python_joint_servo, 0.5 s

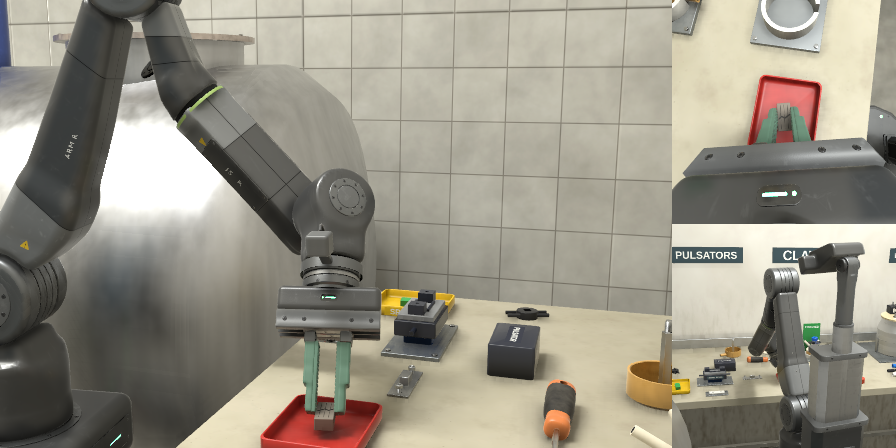R joints -4 33 104 -45 52 -61, 509 -137 36, 6 -55 -83, -99 -11 1, 19. Torso joints 318. Camera 661 -903 367, -18 97 -18, 98 18 0
arm.servo_j([-0.073, 0.570, 1.818, -0.784, 0.903, -1.068])
arm.gripper.move(0.019)
torso.move(0.318)

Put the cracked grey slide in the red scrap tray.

arm.servo_j([-0.070, 0.589, 1.831, -0.807, 0.878, -1.036])
arm.gripper.move(0.000)
